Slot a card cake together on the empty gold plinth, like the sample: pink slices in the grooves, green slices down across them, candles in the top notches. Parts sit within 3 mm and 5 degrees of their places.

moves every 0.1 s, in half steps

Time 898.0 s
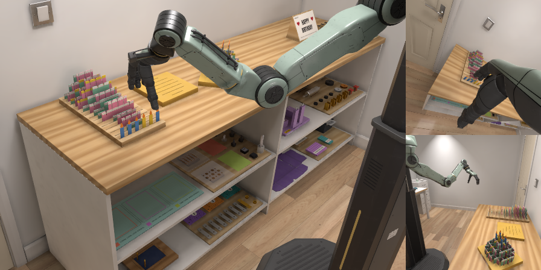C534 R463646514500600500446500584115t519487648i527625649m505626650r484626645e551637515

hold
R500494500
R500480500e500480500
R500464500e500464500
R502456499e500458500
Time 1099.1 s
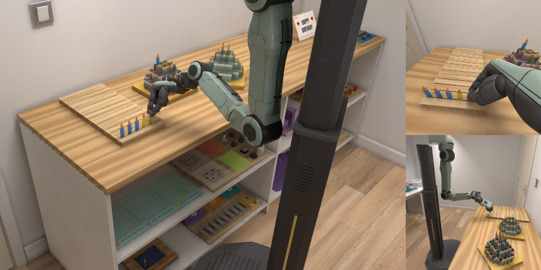C534 R459708594458587473446499584000t520546649i522564651m508552589r487548580e552672516

R500492500t500505498i501493498m500500498r500500498
R500482500m500500496r500500496
R500472500t500506498i501493498
R500464500m500500496r500500496
R500460500m500500496r500500497
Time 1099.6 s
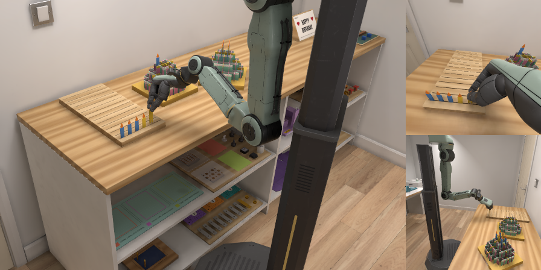C534 R459701594458587474446499584000t519546649i522563650m508552584r487549575e551672516

R500460500m500500496r500500497
R500476500
Rm500501498r500501498
hold
R500500500
R499496503
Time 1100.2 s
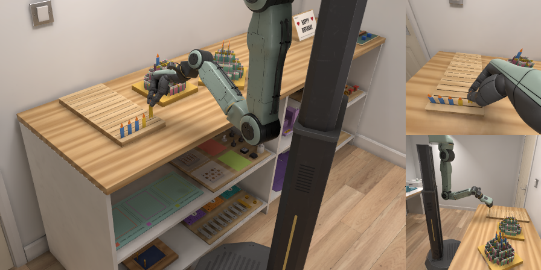C534 R459697594458587474446499584000t519546649i522563650m508553580r487549572e551672518

R500482510
R500468522
R502458545500498500500
R504456567
R506458583497498499500
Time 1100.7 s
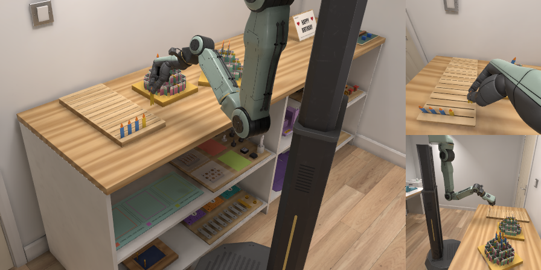C534 R459687605458586473445499583000t519546649i522563650m508553580r487549572e544673527

R506462590
R505464593500498500500
R505464593
R505464593500498500500
R504464591
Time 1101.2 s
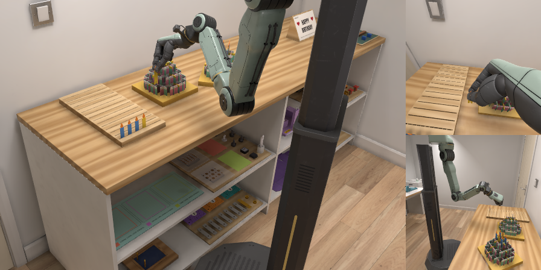C534 R461677631458586471443500582000t519546649i522563650m508553580r487549572e534669551

R505464593502498499500
R504464591502498499500
R505464593500498500500
R507464592t502507498r500501499
R507466592500500500500
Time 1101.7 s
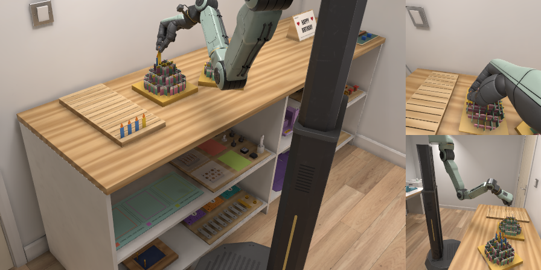C534 R462667657459586469441501581000t520546649i522563650m508553580r487550571e530658576

R505468593500498500500
R504480594
R505498589502500499500
R504532555
R502556521
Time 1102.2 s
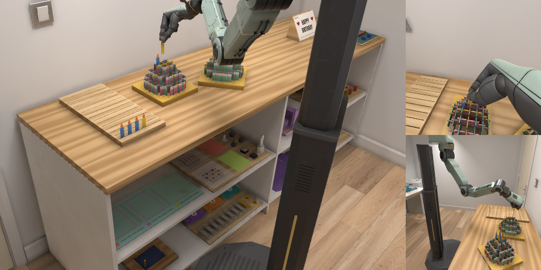C534 R463669678460586467439502579000t520546649i522563650m508553580r487550571e528644595

R498556501
R498538497
R499520496
R501508497
hold
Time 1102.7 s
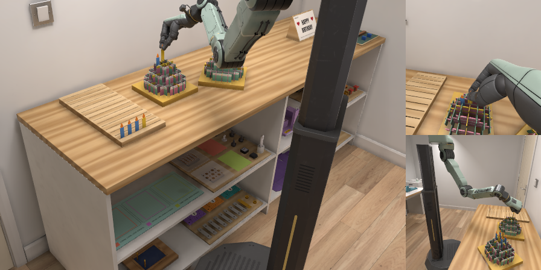C534 R463676678460586469440501580000t520546649i522563650m508553580r487550571e528646592

hold
R500502500501498502500
R500506500503496501500
R500514500
R500520500
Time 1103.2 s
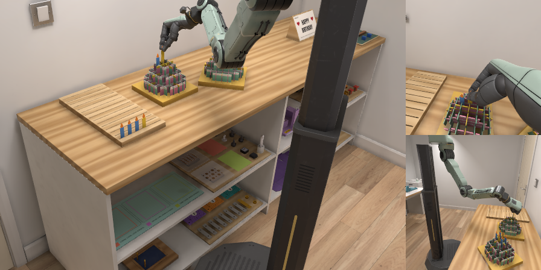C534 R463678678460586469438500579000t520546649i522563650m508553580r487550571e528646592

R500524500
R500524500
R500522500
R500518500
hold
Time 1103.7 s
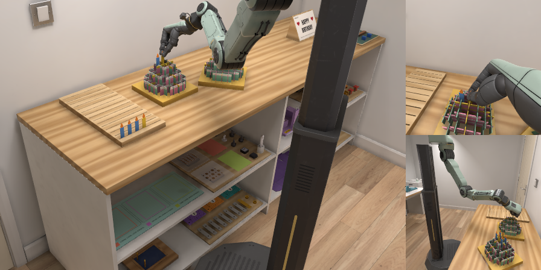C534 R463684678460586469438500579000t520546649i522563650m508553580r487550571e529647592

hold
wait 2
Rt500505499i500496499
Rt500502500i500499500
Rt500499500i500501500
hold
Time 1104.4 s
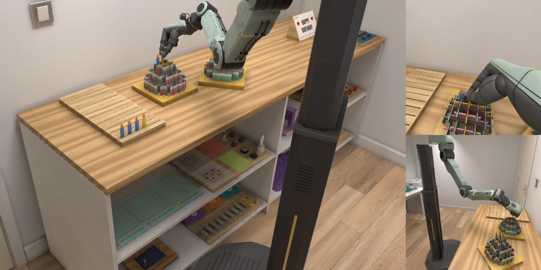C534 R463684678460586469439500579000t520545649i522564651m508553580r487550571e529647592

Rt500499500
Rt500499500i500501500
Rt500497500i499503500
Rt500495500i499505500
Rt500497500m500500502r500499502
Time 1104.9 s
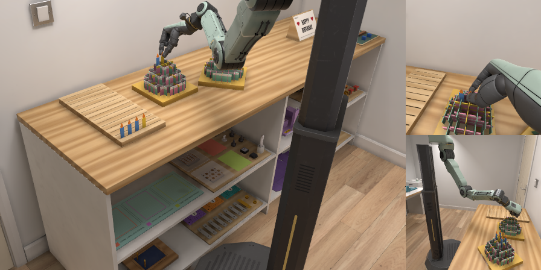C534 R463684678460586469439500579000t519541649i522567651m508553580r487550571e529647592

Rt500499500m500498504r500499505
Rt500502500m500498505r500499506
Rm500498505r500499506
Rm500500503r500499504
Rm500500503
Rm500501502r500500501
